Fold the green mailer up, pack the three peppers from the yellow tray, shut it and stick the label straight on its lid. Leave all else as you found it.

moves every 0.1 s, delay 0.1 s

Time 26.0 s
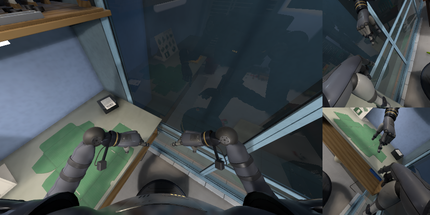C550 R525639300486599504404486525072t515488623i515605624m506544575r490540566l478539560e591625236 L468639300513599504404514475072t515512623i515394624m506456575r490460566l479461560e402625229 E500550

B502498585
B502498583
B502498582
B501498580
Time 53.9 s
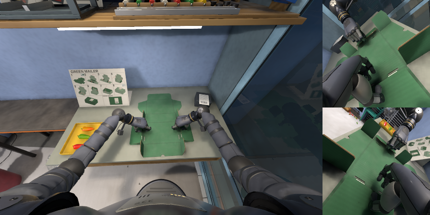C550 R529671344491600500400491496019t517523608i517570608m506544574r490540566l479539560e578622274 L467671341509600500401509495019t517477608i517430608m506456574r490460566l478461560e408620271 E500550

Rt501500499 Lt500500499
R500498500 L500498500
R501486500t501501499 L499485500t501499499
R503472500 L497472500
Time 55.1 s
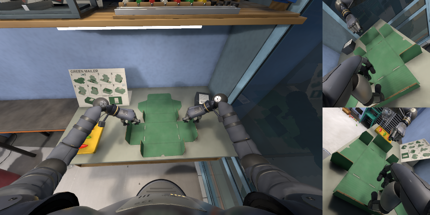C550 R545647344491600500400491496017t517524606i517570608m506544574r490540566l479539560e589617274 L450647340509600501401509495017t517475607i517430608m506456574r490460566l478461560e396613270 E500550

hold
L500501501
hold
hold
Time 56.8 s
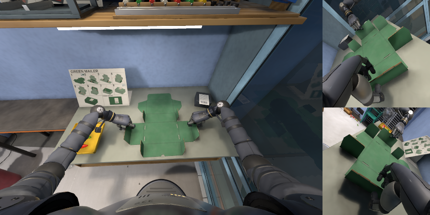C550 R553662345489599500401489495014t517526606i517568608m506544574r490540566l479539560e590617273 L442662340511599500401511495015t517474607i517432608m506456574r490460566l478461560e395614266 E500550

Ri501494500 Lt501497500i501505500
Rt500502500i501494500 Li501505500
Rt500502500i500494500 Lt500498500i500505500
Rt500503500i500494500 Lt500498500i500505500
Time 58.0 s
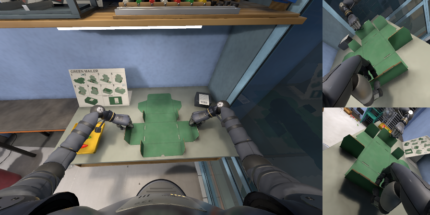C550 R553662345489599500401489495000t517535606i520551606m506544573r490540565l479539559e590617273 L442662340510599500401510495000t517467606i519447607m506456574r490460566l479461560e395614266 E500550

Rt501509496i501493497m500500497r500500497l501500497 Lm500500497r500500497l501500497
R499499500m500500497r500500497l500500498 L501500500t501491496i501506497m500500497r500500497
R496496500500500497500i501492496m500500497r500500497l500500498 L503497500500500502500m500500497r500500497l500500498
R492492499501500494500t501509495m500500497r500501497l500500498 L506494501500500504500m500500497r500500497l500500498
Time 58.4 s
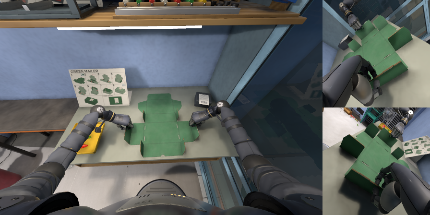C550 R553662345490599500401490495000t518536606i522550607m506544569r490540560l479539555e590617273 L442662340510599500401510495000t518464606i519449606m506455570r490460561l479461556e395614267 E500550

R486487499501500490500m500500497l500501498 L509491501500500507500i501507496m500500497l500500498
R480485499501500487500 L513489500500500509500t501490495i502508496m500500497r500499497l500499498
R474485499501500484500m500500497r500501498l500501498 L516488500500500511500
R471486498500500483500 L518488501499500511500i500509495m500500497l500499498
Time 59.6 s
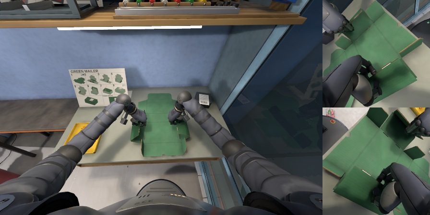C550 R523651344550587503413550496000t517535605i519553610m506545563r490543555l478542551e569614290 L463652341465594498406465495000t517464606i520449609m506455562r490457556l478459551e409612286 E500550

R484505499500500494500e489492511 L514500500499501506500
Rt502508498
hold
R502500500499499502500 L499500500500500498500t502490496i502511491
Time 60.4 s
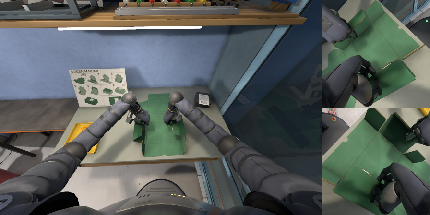C550 R522651344549587503413549496000t517536605i519553610m506545563r490543555l478542551e573613290 L462651341468595498405468495000t517464606i519449608m506455562r490457556l478459551e406612283 E500550

R527496501498500513500 L477503498501500487500
R527498501498500514500 L478505499501500487500
R528500501499500515500 L478507499501500488500
R527501501499500514500t501506499i502491493 L479508499500500489500t501493498i502507495
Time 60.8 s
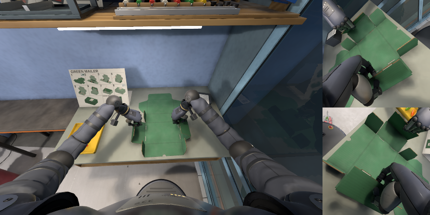C550 R532649344531595502405531496000t517535606i519552608m506545563r490543555l478542551e583613284 L453653341486599500401486495000t518464606i519450607m506455562r490457556l478459551e397612274 E500550

R518501501499500509500t500502499i500497498 L487506499500500493500t500498499i500503498
Rt500499500i500502501 Lt500501500i500499500
R501500500t500497500i500503501 Lt500503500i500498501
Rt500496500i500504500 Lt500504501i499496501
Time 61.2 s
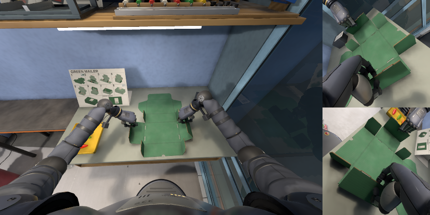C550 R537650345521598501402521496000t517535606i519552608m506545563r490543555l478542551e587614282 L449655341495600500400495495000t517465606i519449607m506455562r490457556l478459551e395612271 E500550

R501500500t500494500i500509500m500499502r500499501l500499501 Lt500505501i499496500
Rt499491501i498514499m500499505r500499502 L500499500t499510501i498485500m500501505r500502503l500500503
Rt500494501m500498507r500498506l500499504 Lt500508500m500501504l500501503
Rt500499500m500499507r500499504l501497505 Lt500503499m500501509r500502507l501502506
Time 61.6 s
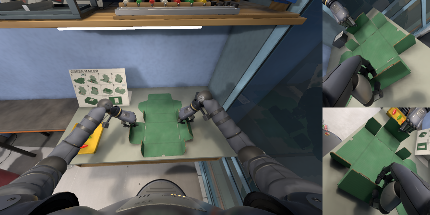C550 R537650345521598501402521495013t517526606i518564608m506544566r490542557l478541552e587614281 L449655341495600500400495495011t517473608i518438608m506456565r490458558l478459553e395612272 E500550

Rm500500506r500498506l501499506 Lm500500506r500500504
R499499500t500499500i500502500r500499505 L500499500t500500499i500497499m500500506r500500503l500500503
R497493500500500501500l501501503 L500493500500500499500t500501500i500498500r500500502l500500502
R494486499500500502500m500500501r500500502 L501485500500501498500r500500502
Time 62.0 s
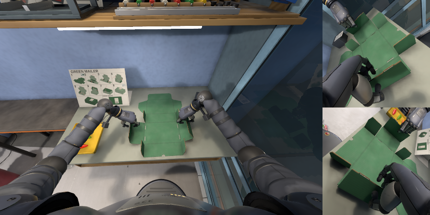C550 R537650345521598501402521496016t517525606i517569608m506544573r490540564l478539558e587613282 L449654341495600500400495495015t517475606i517431607m506457573r490459563l478460558e395612272 E500550

R489478499l500500501 L503476500r500500502
R486475499 L505472500l501500501
R489482499 L504480500r500501501
Lr500501501
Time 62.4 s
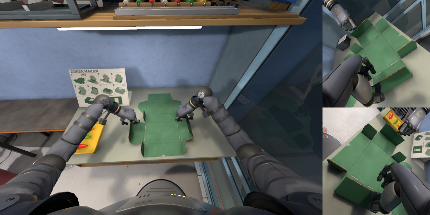C550 R533642345519598501402520496017t517524606i517569608m506543574r490540566l478540559e585612284 L450645341496600500400496496016t517475607i517431608m506457574r490459565l479461559e394610274 E500550

hold
L500500500
hold
Lt500503504i499496506m500500505r500500501
Lt500512513i499485515m499497521r500501514l500501504
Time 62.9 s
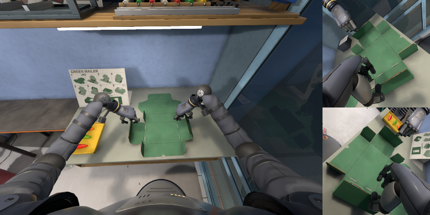C550 R532640344520598501402520496017t517524606i517569608m506543574r490540566l478540559e585612285 L450644341496600500400496496017t517476607i517430608m506457574r490460566l479461560e394610274 E500550

Lt500524517i501472516m498477542r498489539l501500525
Lt499528512i503471508m498445544r497456553l497477546
Lt500524503i505482501m499448527r496440539l491443539
Lt498513499i504493499m500464508r500451514l492442517
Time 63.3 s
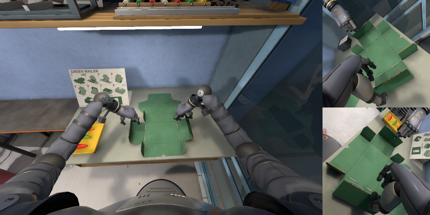C550 R532640344520598501402520496017t517524606i517569608m506543574r490540566l478540559e585612285 L450644341496600500400496496067t517499624i517401626m504433618r488448608l479460589e394610274 E500550

Lm500483499r501475500l495460496
Lm500492499r501488498l501486495
Lr500493499l501493496
Rt501498504i499504506m500500504r500500501 Lt500501500
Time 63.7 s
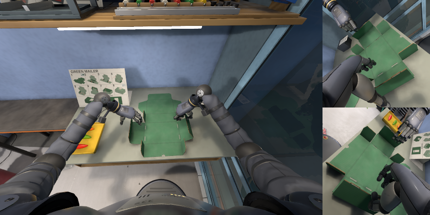C550 R532640344520598501402520496017t517524606i517569608m506543574r490540566l478540559e585612285 L450644341496600500400496496096t515512623i521395624m504394625r488395622l472399604e394610274 E500550

Rt501489513i499515515m499503521r500499514l501498505
Rt501476517i501528516m498524542r499511539l501500526
Rt498471512i503529508m498555544r497547553l497523546
Rt499476503i505518501m499552527r498564539l492559538
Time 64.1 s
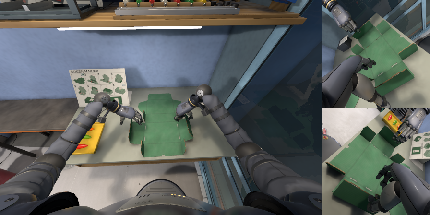C550 R532640344520598501402520496053t518507623i517594625m505556609r489543596l480537578e585612285 L450644341496600500400496496096t515512623i521394624m504394625r488393622l472396602e394610274 E500550

Rt498487499i503505500m500537507r499547515l493562514
Ri502502500m500516500r500524500l496538496
Rr500510498l500514494
Rl500505497
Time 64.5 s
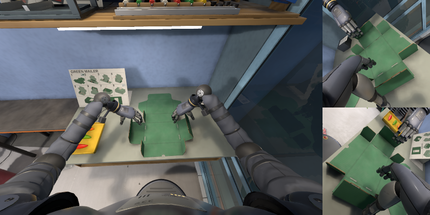C550 R532640344520598501402520496096t516488623i521605624m504605626r487603623l472601604e585612285 L450644341496600500400496496096t515512623i521394624m504394625r488393622l472396602e394610274 E500550

R498500500 L501499498t500494501i500508501m500504500r500504500l500503502
R490500500500502502500 L505499488501499499500t500486501i500515501m500512500r500512500l500509505
R480499499500503505500 L510499477502499498500t500485501i500514500m500512500e496508481
R475499498500504506500 L512499471502500497500i500511500m500512500r500511500l501509504
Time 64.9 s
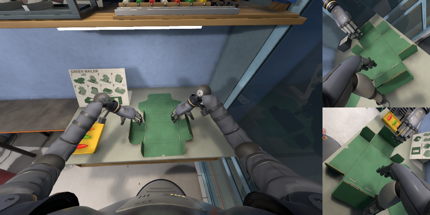C550 R530640344518598501402518497096t515488623i521605624m504606626r487607622l472601604e584612285 L451643339497600501400497495091t515507624i521404626m504399625r488399622l472399604e394610272 E500550

R474499498501505505500 L512499471502500497500i500512500m500512500r500511500l501510503
R475499499501505505500 L512499472502500497500i500513500m500512500r500512500l501511502
R475500499500504505500 L513499472502500497500t499498498i500512500m500512500r500512500l500512501
R475500499500504505500 L513499472501500498500t499491499m500512500r500512500l500512500
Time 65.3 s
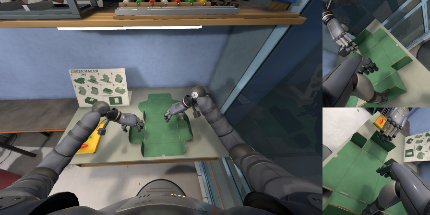C550 R519640344511599500401511503096t515488623i521605624m504606626r487607622l472601604e579615285 L457643327501600504400501495063t516495625i521420625m504415625r488414622l473413609e391613263 E500550

R475500499500505505500 L512499472501500498500t500488500i500505500m500511500r500511500l500510500
R475499499500505506500 L512499471502500497500t500488500i500504500m500505500r500505500l500504500
R477503499501504505500 L513499471502500497500t500489500m500503500r500504500l500503500
R486519499501503503500 L513499472502500497500t500497500i500503500m500502500l500501500
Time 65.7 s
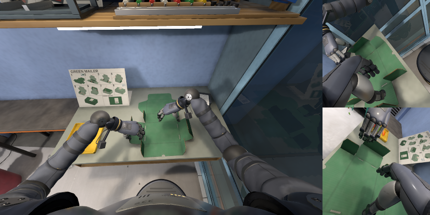C550 R508640344503600500401503510096t515488623i521605624m504606626r487607622l472601604e573617284 L462642314505600507400505495041t515484624i521429625m504429625r488427622l473426609e389614253 E500550

R496537500e494511486 L512501474502500497500t500499500i499500500m500501500e500503478
R500547500 L508512485t500498500i500501500m500501500e503505482
R501548500 L505523496t501490498i500504499m500502499e506506489
R500547500 L502529502t500497500i500501500m500501500
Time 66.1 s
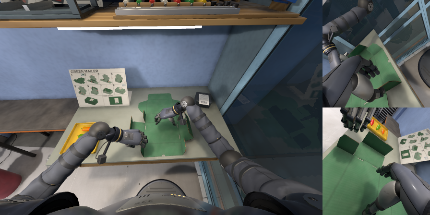C550 R504655344500600500401500513096t515488623i521605624m504606626r487607622l472601604e569622278 L467645305508599509401509495033t515479624i521431625m504430625r488429622l473427609e389616244 E500550

R500545500 L502528503i500498500m500499500
R500533500 L502524502
R500521499 L502519502
R500514500 L501517502
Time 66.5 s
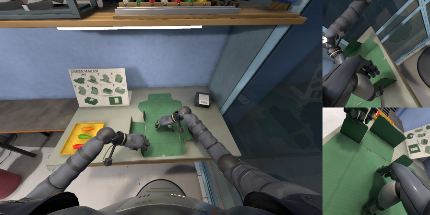C550 R504671343500600500401500513096t515488623i521605624m504606626r487607622l472601604e568624275 L468656305508599509401509495031t515476624i521430625m504430625r488429622l473427609e391618242 E500550

R501516499e501499501 L501516501
R502516499 L501510502
Rm499503501
Rt500501500 L499501503
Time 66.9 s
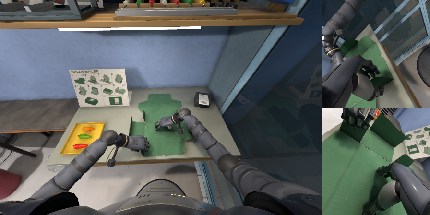C550 R504673345497600502401497513096t515487623i521605624m505605624r487607622l472601604e568624277 L468662307508599509401509495032t515476624i521430625m504430625r488429622l473427609e392619243 E500550

hold
Rm498504502
Rt499502501
Rm498505502 L499501503
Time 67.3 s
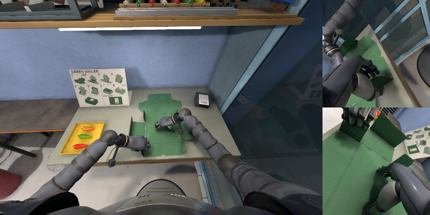C550 R504673345497600502401497513096t515487622i521605624m505605625r487607622l472601604e568624277 L468662307508599509401509495032t515476624i521430625m504430625r488429622l473427609e392619242 E500550

L499501505
Rm497505501
hold
Rm497506501
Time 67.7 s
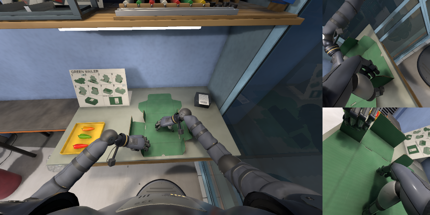C550 R504673345497600503401496513096t515488623i521605624m505605625r487607622l472601604e568624277 L468662307508599510401509495032t515476624i521430625m504430625r488429622l473427609e392619243 E500550

hold
Lt500495500i500504500m500505500r500506500l500505500
Rm497507500
Lt500495500i500504500m500505500r500506500l500505500
Lt500496500i500504500m500505500r500506500l500505500
Lt500496500i500504500m500505500r500506500l500505500
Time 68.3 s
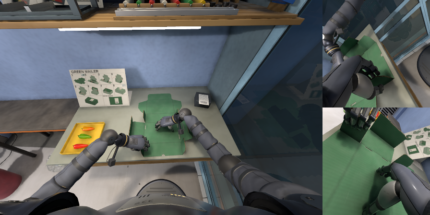C550 R504673345497600502401496513096t515488623i521605624m505605625r487607622l472601604e568624277 L468662307508599510401509495022t515472624i521434625m504435625r488435622l472432609e392619243 E500550

Rm496507500 Lt500496500i500504500m500505500r500506500l500505500
Rm496508500 Lt500496500i500504500m500505500r500506500l500506500
Lt500496500i500504500m500505500r500506500l500506500
Lt500496500i500505500m500505500r500506500l500506500
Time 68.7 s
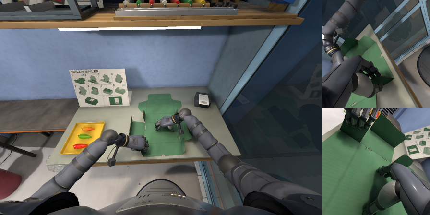C550 R504673345497600502401497512096t515488623i521605624m503607625r487607622l472601604e568624277 L468662307508599510401509495011t515466624i521439625m504442625r488444622l472440609e392619243 E500550

Lt500496500i500505500m500505500l500506500
Lt500496500i500505500m500505500l500505500
Rm499500501 Lt499500500i500505500m500504500
Rm500498501 Li500505500m500501500
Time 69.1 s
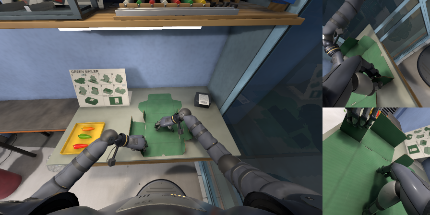C550 R504673345498600502401497513096t515487623i521605624m502613624r487607622l472601604e568624277 L468662307508599509401509495002t515463625i521445625m504447626r488448622l472447610e393619243 E500550

R502514499m501496501 Lt501487496i500505498m500503498r500503499l501503500
Rm501495502 Lt503472488i499511494m500506496r500504498
Rt499503501m501493502 Lt505462480i499516491m501509495r501506497
Rm502492503 L500499504498500501500t505464481l500502499
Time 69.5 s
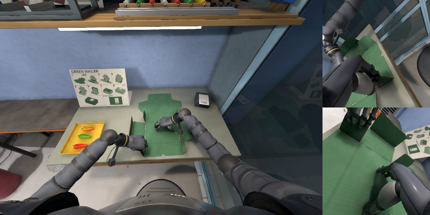C550 R504673345498600502401498513096t515486622i521605624m502613624r487607622l472602604e568624277 L468662307508599509401509495000t515461624i521448625m504448625r487449622l472449610e393619243 E500550

Rt499504501m502491503 L501495509493500501500i500517492m501510495l501503499
Rm502490503 L502492515489499502500
Rt499505501m502489503 L502491518488499502500
Rm502488503 L501491519488499502500l501502499
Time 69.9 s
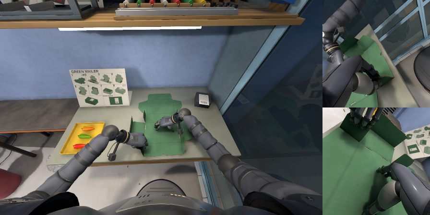C550 R504673345498600502401497513096t515486622i521605624m503612624r487607622l472602604e568624277 L469660310506600498400506494000t516460624i521449625m505448625r488449622l472450610e396620252 E500550

Rt499506502i500501500m502487503 L501492521488499502500
Rt499507502m503486503 L501493522488500502500
Rt499508502m503484503 L501494523488501502500
Rt499509502m504483503 L502495523489501502500
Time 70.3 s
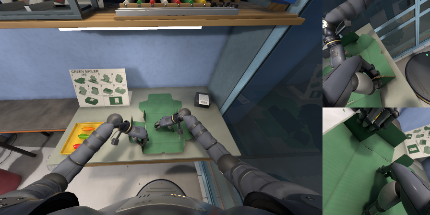C550 R504673345498600503401497514096t516486622i521606624m502612624r487607622l472602604e568624277 L469657316502598479400501495000t517461624i521449625m505448625r488448622l472449610e401619265 E500550

Rm504482503 L502497523489500502500
Rt499510502m504482503 L502499523489501501500t502465481i498515492r501507497l502502499
Rm505483503 L502501523489501501500
Rt501509502m505483503 L501503523489502501500
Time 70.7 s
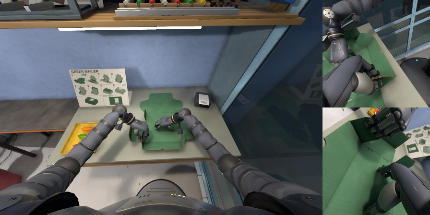C550 R504673346498600503401497514096t513487622i521606624m503608624r487607622l472602603e568624276 L469657323500592462400499498000t517461624i524449624m505448625r487449622l473449609e408617278 E500550

Rt502506501 L501505522489502500500
Rt502504501 L501508522489502500500
L501510521489502500500
Rt503503501m502489503 L500513520489502500500
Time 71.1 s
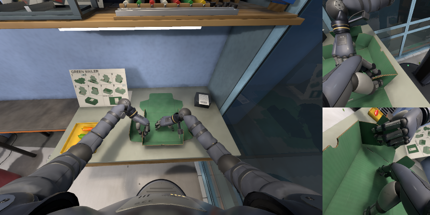C550 R504673346497600503401497513096t513488622i521606624m505602625r487607622l472602603e568624277 L469658330498584446400499502000t519461624i525449624m505448625r487449622l474451609e418613290 E500550

Rm501492503 L501515518489503499500
Rt504504501m501494503 L501515515491503499500t499465481m500511494r501508496l499500500
Rm500496503 L500512509495501500500
Rt504504501m500497503 Le502495506
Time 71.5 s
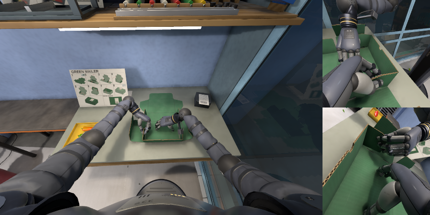C550 R503673345497600503401496513096t513488622i521606624m506600626r487607622l472602603e568624277 L470660335497574433400501506000t519461624i525449624m504449625r487449622l474451609e429606300 E500550

Rm499498502 L499507502501500500500
Rt504503501m499498502 Lt498465481i494516492r502509496
Rt505503501m499499502 L499508503500499500500
Rm499501502
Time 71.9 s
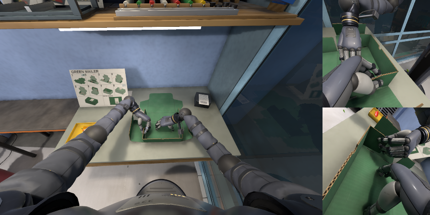C550 R504673346497600503401496513096t513489622i521606624m505601626r487607622l472603603e568624277 L469661336497574433400501506000t518460624i523449624m503449625r486450622l473451609e429605302 E500550

Rm499502502 Li497516492m502511493r503510495
Rt506503500m499503501
Rt506502501m498504501 Lt498466481
Rt506503501m498505501
Rt506503501m498505501
Rt507503501m498506501
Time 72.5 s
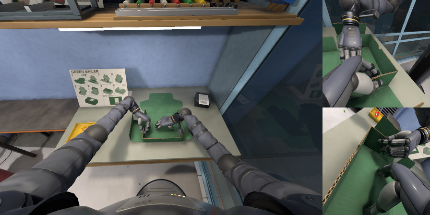C550 R504673345497600503401497512096t514490623i521606624m505602626r487607622l472603603e568624277 L469661336497573432400501505000t518460624i522448624m504449625r487450622l473451609e429604302 E500550

Rm498507500
Rm498508500 L500506500502499501500
Rm497509500 L498503497505496501500t497466482i498515493
Rt507502501m497509500 L497500494507493501500
Rm497510500 L496498492508492501500
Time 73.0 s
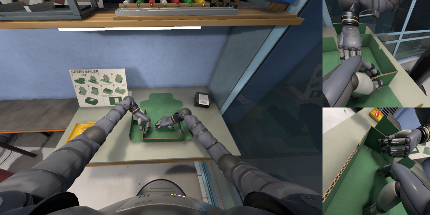C550 R504673345497600503401497512096t515490623i521606624m505603626r487607622l472603603e568624277 L469660335499576435400500502000t517460624i518449624m504449625r487450622l473451609e422608297 E500550

Rm497511500 L498497490510493501500t497466482i503513495
Rt507501500 L500495485513496501500
Rm497510499 L501494481515498501500
Rt505502500 L502495479515499501500t496465481i499514493
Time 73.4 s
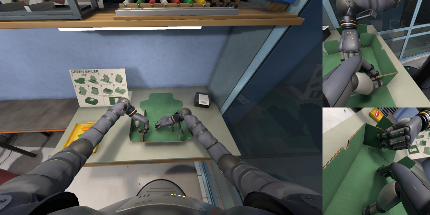C550 R504673345498600503401497512096t517489623i521606624m504608625r487607622l472603603e568624277 L468657330502586449400500496000t517461624i521449625m504449625r487450622l473451609e410614284 E500550

Rt506502500 L502497482512499500500t497479491i499507496m500506497r501505498
Rm499502500 L502499490t500497499i499500500m500500501r500500501
Rt505503501m500499501 L501500498t501500500i498498501m500498501r500498500l500499500
Rt504504501m500497502 Lt501501499i500497500m500497500r500497500l500497500
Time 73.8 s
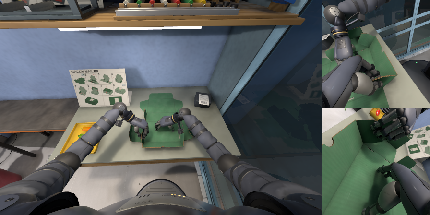C550 R504673345499600502401499512096t517489622i521606624m502614624r487607622l472603603e568624277 L469656324502593463400500495000t516464625i522449624m504449625r487450622l473451609e405616277 E500550

Rt504504501i500499500m501496502 Lt501502499i500496500m500496499r500496500l499496500
Rt503504501m501494502 Lt500505499i500492500m500491500r500494499l499489501
Rm501493502 Lt499512500i500486501m500487500r500484500l500486501
Rm501491502 Lt498509501m500488501r500487500l500487500
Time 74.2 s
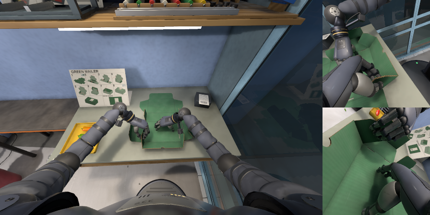C550 R504673345499600502401499512096t517488622i521606624m502613624r487607622l472603603e568624277 L469656324502592462400500495011t517468624i521442625m504442625r487444621l472443609e404616277 E500550

Rt502504501m502490503 Lt499505500r500490500
Rm502489503 Lt499501500i500497500l500493500
Rm502488503
Rt501505501m502487503 Ll500497500
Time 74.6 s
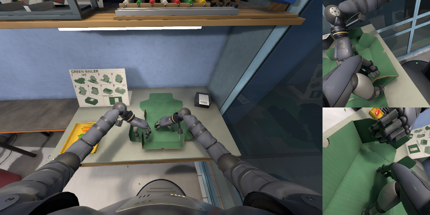C550 R504673345499600502401498513096t517488622i521605624m503613624r487607622l472603603e568624277 L469656324502592462400500495027t516475624i521433625m504432625r487432621l473432609e405616277 E500550

Rm502486503 L500494505t500502500i500498500m500497500r500498500l500497500
Rm503484503 L500478511
Rt501505501m503483503 L499464517m500498500
Rt500505501m503482504 L499460518
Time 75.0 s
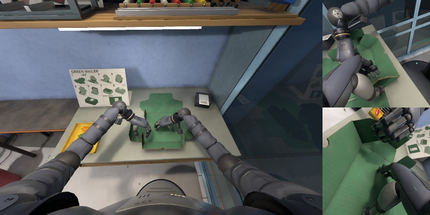C550 R504673345499600502401498513096t517487622i521605624m503612624r487607622l472603603e568624277 L469650327502592462400500495031t515476624i521430625m504430625r487429621l473427609e405613281 E500550

Rm503481504 L500468515
Rm503480504 L500484508
Rt499506501m503479503 L500497503
Rm503479503
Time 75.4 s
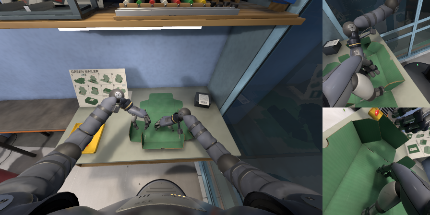C550 R503673345498600502401498513096t517487622i521605624m503611624r487607622l472603603e568624277 L468639331502592462400500495032t515477624i521430625m504429625r487429621l473427609e405610285 E500550

Rm503479503
Rt499506501m502479503
hold
Rt498505501 L501502502
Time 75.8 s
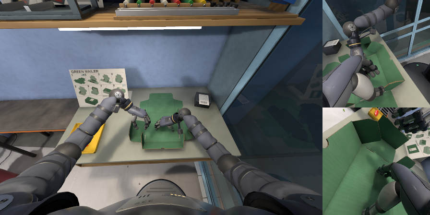C550 R503673345497600503401497513096t516488622i521605624m504605625r487607622l472603603e568624276 L468639331502592462400500495032t515477624i521430625m504429625r487429621l473427609e405610285 E500550

hold
Rt498505501
Rm502489503
Rm501491503
